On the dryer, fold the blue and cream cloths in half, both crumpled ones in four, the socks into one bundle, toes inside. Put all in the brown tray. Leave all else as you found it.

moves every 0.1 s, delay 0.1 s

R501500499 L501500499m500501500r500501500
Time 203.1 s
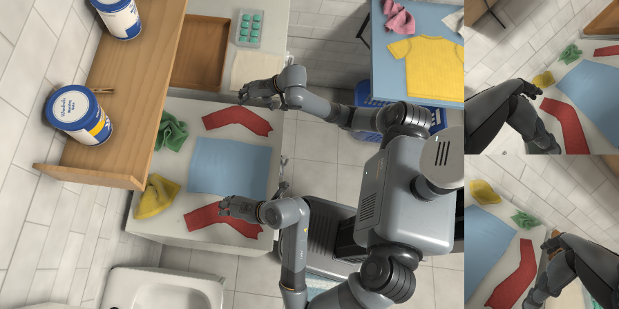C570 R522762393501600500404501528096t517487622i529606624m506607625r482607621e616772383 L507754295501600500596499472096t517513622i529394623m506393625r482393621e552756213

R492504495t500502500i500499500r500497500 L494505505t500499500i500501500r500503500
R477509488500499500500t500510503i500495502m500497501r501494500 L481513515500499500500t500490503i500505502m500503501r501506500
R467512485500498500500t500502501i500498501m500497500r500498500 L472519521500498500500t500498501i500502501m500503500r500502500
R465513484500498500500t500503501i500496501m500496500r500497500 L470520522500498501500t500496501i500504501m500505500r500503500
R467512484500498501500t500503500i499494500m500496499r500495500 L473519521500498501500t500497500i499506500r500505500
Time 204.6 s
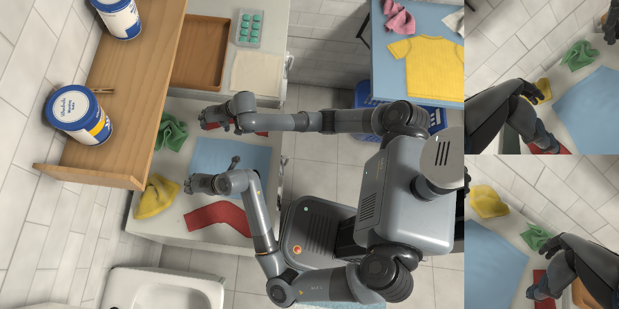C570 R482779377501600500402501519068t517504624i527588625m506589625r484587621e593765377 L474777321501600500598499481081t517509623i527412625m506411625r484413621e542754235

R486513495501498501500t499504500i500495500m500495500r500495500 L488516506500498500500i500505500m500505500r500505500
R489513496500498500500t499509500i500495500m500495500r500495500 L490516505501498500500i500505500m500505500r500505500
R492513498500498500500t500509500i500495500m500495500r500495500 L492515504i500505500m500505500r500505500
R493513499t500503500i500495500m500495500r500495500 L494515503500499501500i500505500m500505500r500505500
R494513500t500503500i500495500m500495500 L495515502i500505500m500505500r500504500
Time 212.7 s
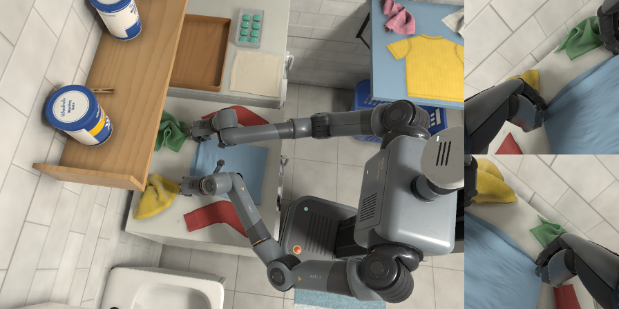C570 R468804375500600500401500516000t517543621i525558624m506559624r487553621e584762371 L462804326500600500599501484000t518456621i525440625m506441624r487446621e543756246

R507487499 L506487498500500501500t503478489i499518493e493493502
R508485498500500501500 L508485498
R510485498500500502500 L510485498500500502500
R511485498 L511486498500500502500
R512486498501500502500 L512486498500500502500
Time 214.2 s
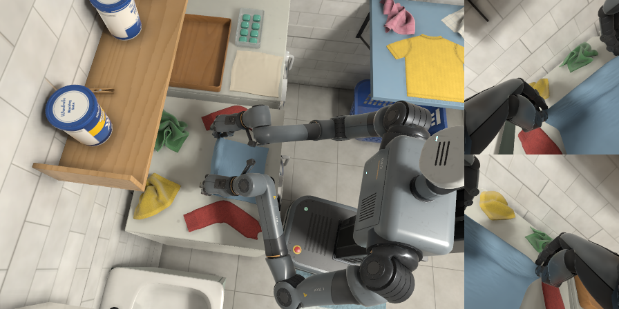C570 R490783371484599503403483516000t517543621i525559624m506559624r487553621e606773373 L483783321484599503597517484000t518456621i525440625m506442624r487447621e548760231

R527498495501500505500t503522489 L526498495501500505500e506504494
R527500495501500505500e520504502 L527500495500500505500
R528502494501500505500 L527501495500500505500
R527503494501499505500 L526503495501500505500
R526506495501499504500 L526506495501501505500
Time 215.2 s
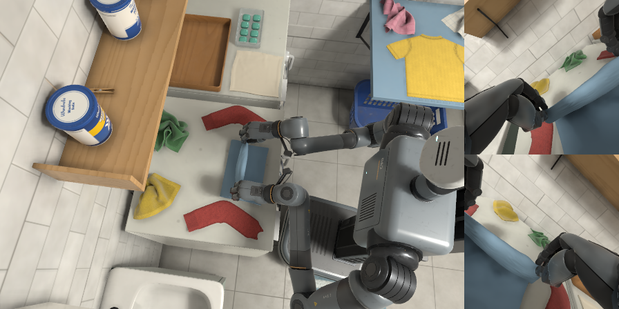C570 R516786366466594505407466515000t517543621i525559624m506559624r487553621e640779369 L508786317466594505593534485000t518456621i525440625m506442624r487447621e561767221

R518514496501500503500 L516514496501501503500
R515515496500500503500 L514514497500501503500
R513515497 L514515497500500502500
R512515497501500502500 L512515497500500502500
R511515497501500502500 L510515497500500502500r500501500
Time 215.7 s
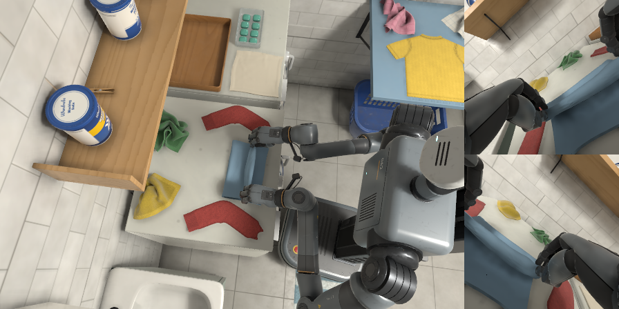C570 R523793365461592506409461515000t517543621i525559624m506559624r487553621e654777363 L516793315461592507591539485000t518456621i525440625m506442624r487447621e566768217

R510515498500500502500 L508515497i498519492
R508515498 L508515498501500501500
R507515498500500501500 L507515499e498499502
R506513498 L505513499500500501500e496499502
R504508499 L503508498
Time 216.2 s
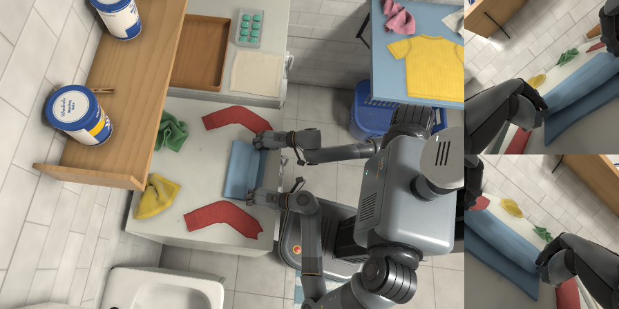C570 R527801364459591507410458515000t517543621i525559624m506559624r487553621e661776358 L519800314459591507590542485000t518456621i525440625m506442624r487448621e569769215

hold
hold
hold
R501502500500500498500t503519492i499484494 L500501499500500498500t502481491i499517493m500508496r500499500
R501502500500500496500t501507497i499492497m500497498r500504500 L500501499499500496500t500494498i499510497m500503499r500496500
R500501499500500496500t500494502i500499500m500501500r499507500 L501501499499500496500t499507502i500502499m500499500r499492500
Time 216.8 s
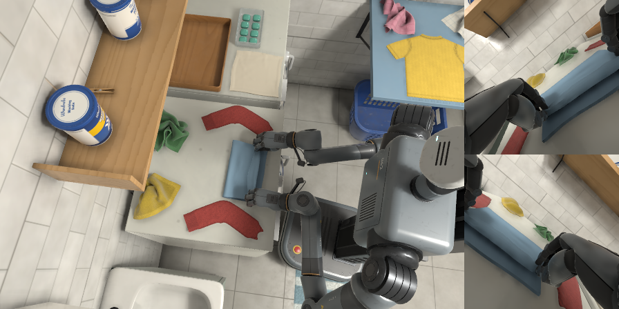C570 R528802364460591506410459515000t517543621i525559625m506559624r487553621e661776358 L520801314460591507590541485000t518456621i525440625m506442624r487448621e569769215

R501500500499500495500t499490502i500502500m500502500r499507500 L501500499499500496500t499511502i500500499m500498500
R501501500499500495500t500485502i501506500m500505500r499508500 L501501499499500495500t499515502i500496499m500494500r499492500
R501500500499500495500t500490502i500504500m500502500r500503500 L501501499499500495500i500497500m500497500r500498500
R501501499499500495500t500492501i501506500m500506500r499506500 L500501499500500495500t500508500i501493500m500494500r499494500
R501501499500500495500t500498500i500502500m500503500r500503500 L500500498500500495500t500502500i500497500m500498500r500497500
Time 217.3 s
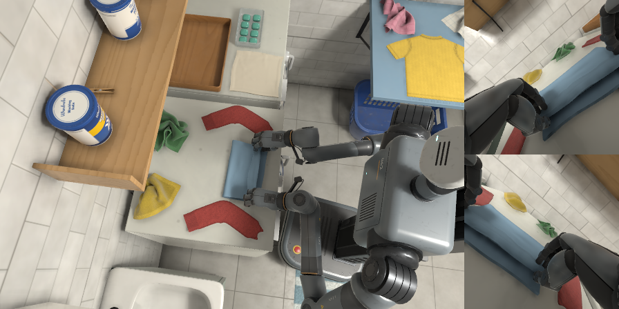C570 R528802364468595505407468516016t517530623i525563625m506563624r486563621e658776362 L520802314468595505593532485016t517470623i525438624m506437624r486438621e569769216

R501501499500500495500t500495500i501506500m500506500r499506500 L501501498499500495500t500504500i501494500m500494500r499493500
R501501500499500496500t500498500i500502500m500502500r500502500 L501501498499500496500t500502500i500497500m500497500r500496500
R501501500499500496500t500492500i501506500m500506500r499506500 L501501499499500496500t500506500i501494500m500494500r499494500
R502501500499500495500t500497500i500502500m500502500r500502500 L501501499499500495500t500503500i500498500m500497500r500498500
R501501500499500495500t500491500i501506500m500507500r499507500 L501501499499500495500t500507500i501494500m500494500r499494500
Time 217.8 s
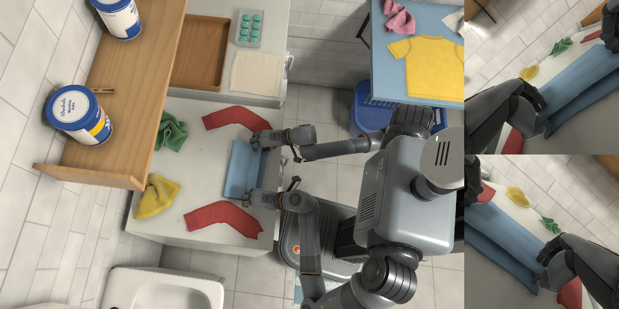C570 R528802365476597504404476516026t517526624i525568625m506568624r486568621e654777365 L520802313477597504596524484027t517475623i526431624m506431624r485431621e569769216

R501501500500500495500t500493500 L501501499499500496500t500505500
Rt499492500
L501501499500500499500
Ri500501500
hold
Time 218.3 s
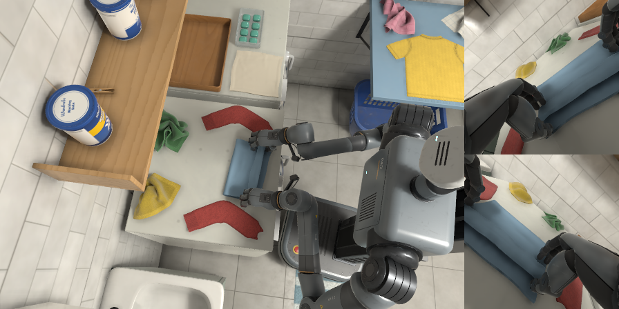C570 R528803365483599503403483516042t517516624i526574625m506575624r485575621e651777367 L520802313483598503597517484039t517481623i526425624m506425624r485425621e568769217

Rt500499500
Rt500501500
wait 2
Rt500502500 L501502499
hold
Rt500502500
hold
R501501499499500498500 L500500499500500498500
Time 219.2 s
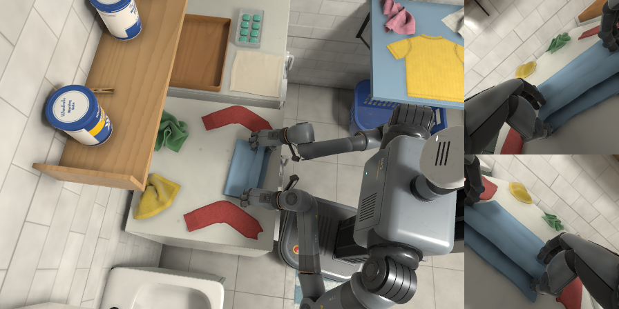C570 R529803365483598503403483516041t517517624i526575625m506575624r485575621e651777367 L520802313483598503597517484040t517481623i526425624m506425624r485425621e568769217

R500500499499500493500t500501500 L499500500499500493500
R500500499498500490500 L498499500498500489500
R500500500498500488500 L497499500498500489500e486497511
R501500500498500488500 L498499500499500489500
R502500498498500489500 L499500499499500489500
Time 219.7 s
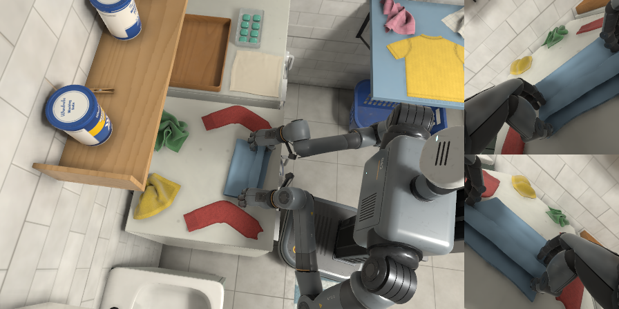C570 R529802365496600500401496516040t517519624i526575625m506575624r485575621e644778370 L520802313496600501599504483040t517481623i526425624m506425624r485425621e566769219

R503500498499500489500 L499500499498500489500
R503500499499500488500 L499500499498499489500
R503501499499500491500 L500500500498500491500
R504502498499500496500 L501501499499500496500i500500501
R506501498 L503501498
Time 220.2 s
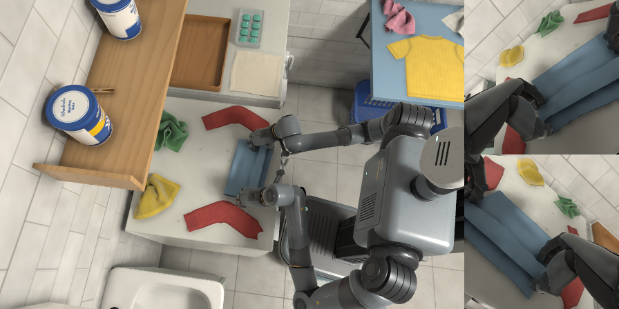C570 R530802364516599498403516516040t517519624i526575625m506575624r485575621e634779372 L519801314516599497597483484040t517481623i526425624m506425624r485425621e563769223

R507501498 L504501498
R508501498 L505502498
R508502498 L506502498
R509502497 L507501497
R510501497i500499500 L508501497
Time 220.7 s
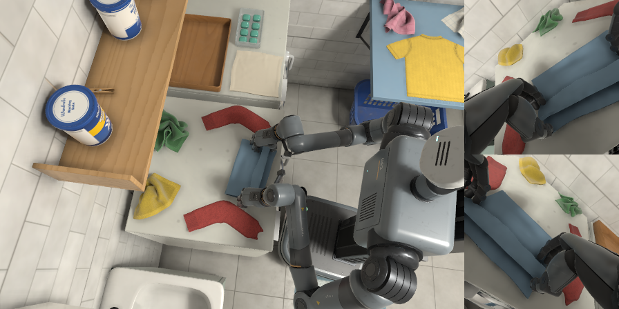C570 R533802363517599497403517516040t517519624i526575625m506575624r485575621e637779371 L521802313517599497597483484040t517482623i526425625m506425624r485425621e564769223

R511501497 L510501497
R511502496 L510501497
R511502496m500499501 L511501497
R512501497 L512501497
R513501496 L513502497i500500499
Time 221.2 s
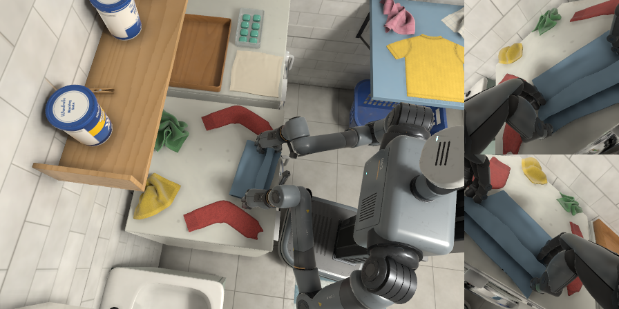C570 R538802362517599497403517516040t517519624i526575625m506575624r485575621e642778370 L525801312517599497597483484040t517482623i526425625m506425624r485425621e566770221

R514501496 L513501496
R515502496m500501500 L514501496
R515502496 L515501496
R515502495 L515501496e498499500
R516502495 L516502495
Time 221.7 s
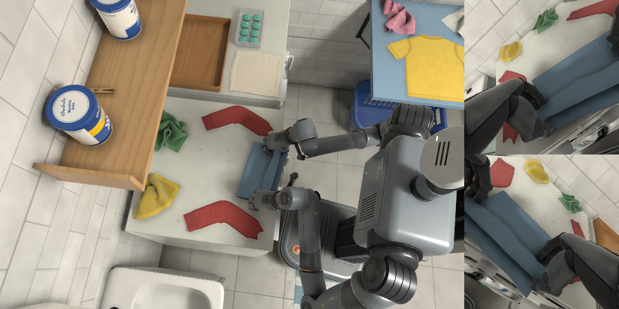C570 R545802360517599497403517516040t517519624i526575625m506575625r485575621e649777369 L532801310517599497597483484040t517482623i526425624m506425624r485425621e570771219

R512501496 L512502496i500500501
R507501498m500500499 L507501498
hold
Ri500500501
hold
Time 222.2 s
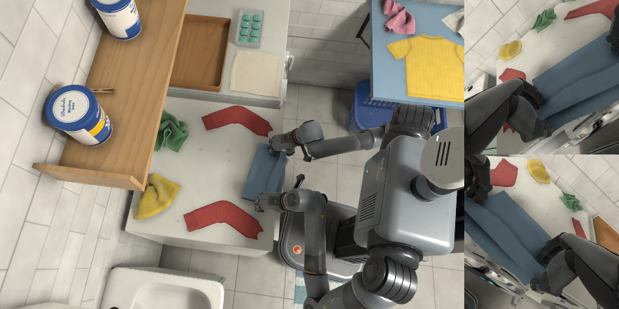C570 R550802359517599497403517516040t517519624i526575625m506575624r485575621e654776368 L537801309516599497597483484040t517482623i526425625m506425624r485425621e571771217

Ri500501500
R501499500m500501501 L501498499
R501495500501500502500 L501494500500500501500
R501491499501500503500 L500491500501500503500
R501490499501500503500 L500490500501500504500
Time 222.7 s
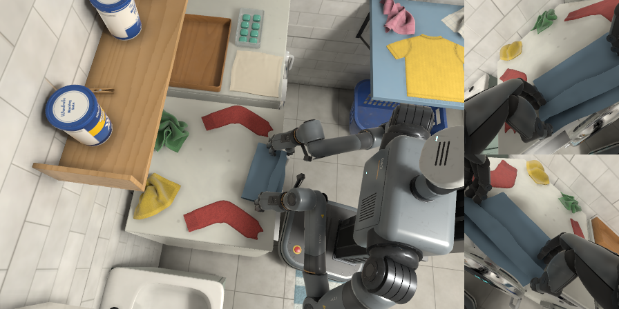C570 R549800359515599498403515516040t517519624i526575625m506576625r485575621e654776368 L537800309516599498597484484040t517482623i526425625m506425624r485425621e571771217

R500492499500500503500 L500492499500500503500
R499495500500500503500 L500495500500500503500
R498498501501501503500i500499500m500499500r500499500 L498498501500501503500t500499500i500501500r500501500
R496499502501502503500 L495500502501503503500
R493501502501503503500t500503500i500498500r500495500 L491501504501504503500t500498500i500502499m500501500r500505500
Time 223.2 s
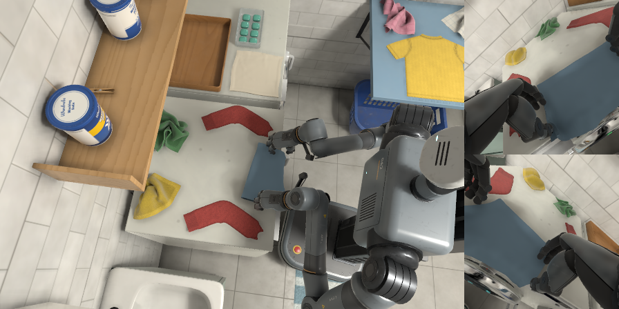C570 R548797360510600498402510517040t517519624i526575625m506575625r485575621e654776368 L535796310510599498598490483040t517481623i526425625m506425624r485425621e570771218

R489501504501504503500t500501500i500499500m500499500r500499500 L486501507501504503500t500499500i500501500r500501500
R487501506501504503500t500502500i500498500m500499500e477505505 L482501510500504503500t500499500i500502500r500503500
R485501508501504503500t500501500i500499500m500499500e475504505 L480501511501504503500t500494500i500504500m500501500r500504500
R484502508501504503500t500502500i500498500r500499500e474504503 L481502511501504503500t500499500i500501500r500499500
R485501506500504503500t500501500i500499500m500499500r500499500 L482502510501504503500t500493499i500503499m500503499r500498500
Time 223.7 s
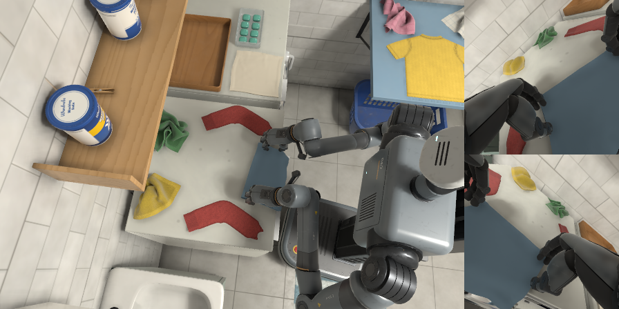C570 R541797363505600499403505525036t517521624i526573625m506574625r485574621e650777369 L526796315505600499597495475034t517478623i526429625m506426624r485430621e565769220

R488501505500504503500m500498500 L485502508501504503500t500501500i500499500m500501500r500498500
R491501504501504503500 L488502506501504503500
R494501503501503502500 L492503503
R497503501 L496504501500501501500
R498505500 L498505500e492496503
